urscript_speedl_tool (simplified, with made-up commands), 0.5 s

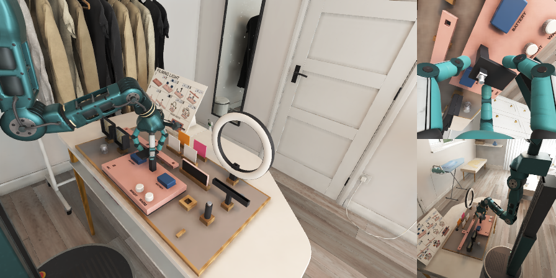R -162 459 658, -2 100 -2, -67 -3 -74, 56, tips 0 -37 152, 32 18 152, -31 18 152. Base. Camera 595, 6 51 86, 99 -11 0

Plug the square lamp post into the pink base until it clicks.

speedl(in_tool([0.000, 0.000, -0.031, 0.00, 0.00, 0.00]), a=5)
rq_move(180)
set_thumb([0.000, 0.017, 0.000])
set_index([-0.013, -0.009, 0.000])
set_middle([0.014, -0.009, 0.002])
set_base([0.000, 0.000, 0.000])
